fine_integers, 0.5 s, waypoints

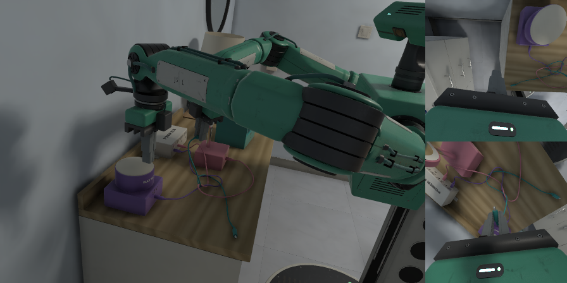R 578 129 213, 11 -17 -98, -83 53 -18, 11. L 620 389 251, 0 0 -100, -11 -99 -1, 0. Base. Camera 349 959 588, 20 -89 -41, -96 -27 12
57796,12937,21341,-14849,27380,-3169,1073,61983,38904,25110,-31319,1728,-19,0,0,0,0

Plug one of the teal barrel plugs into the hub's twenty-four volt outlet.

65652,7483,22240,-21295,20851,-3531,23,61992,38909,25099,-31318,1726,-17,0,18,0,-4
